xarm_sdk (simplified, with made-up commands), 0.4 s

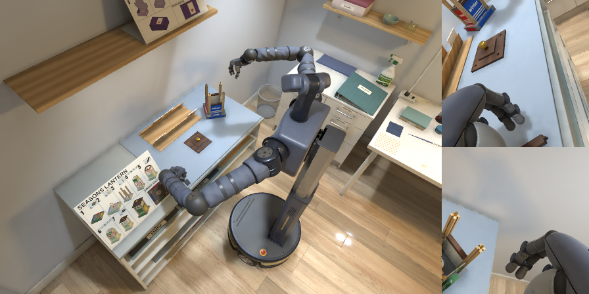R 560 -351 317, -1 0 -100, 91 -42 -1, 26, tips 15 26 124, 24 67 125, 6 68 125, -10 40 66, -21 39 59. L 481 319 57, -1 0 -100, -24 97 0, 30, tips 15 -24 124, 24 -70 125, 7 -70 125, -10 -41 66, -22 -39 59. Base. Camera -88 896 1415, 30 -53 -79, -84 -54 4
right.set_servo_cartesian([559.9, -350.8, 317.3, -179.6, 0.0, 65.0])
right.set_gripper_position(233)
right.move_thumb(15.0, 26.3, 124.1)
right.move_index(23.8, 67.4, 125.5)
right.move_middle(6.1, 67.7, 125.2)
right.move_ring(-9.8, 40.4, 66.1)
right.move_little(-21.4, 39.2, 59.3)
left.set_servo_cartesian([480.8, 318.6, 57.3, 179.9, -0.3, -165.8])
left.set_gripper_position(269)
left.move_thumb(15.0, -24.3, 124.4)
left.move_index(24.1, -69.7, 125.2)
left.move_middle(6.6, -69.7, 125.4)
left.move_ring(-10.1, -40.7, 66.0)
left.move_little(-21.7, -39.2, 59.5)
base.move(0.0, 0.0, 0.0)

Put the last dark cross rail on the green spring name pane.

right.set_servo_cartesian([559.9, -350.7, 317.3, -179.6, 0.0, 65.0])
right.set_gripper_position(230)
right.move_thumb(15.2, 26.2, 124.1)
right.move_index(23.8, 67.5, 125.5)
right.move_middle(6.0, 67.2, 125.2)
right.move_ring(-9.9, 40.5, 65.7)
right.move_little(-21.4, 39.5, 59.3)
left.set_servo_cartesian([479.9, 319.6, 34.0, 179.9, -0.3, -165.8])
left.set_gripper_position(137)
left.move_thumb(15.1, -32.5, 124.4)
left.move_index(24.1, -61.8, 125.2)
left.move_middle(6.6, -60.9, 125.5)
left.move_ring(-10.2, -40.7, 66.1)
left.move_little(-21.4, -39.3, 59.5)
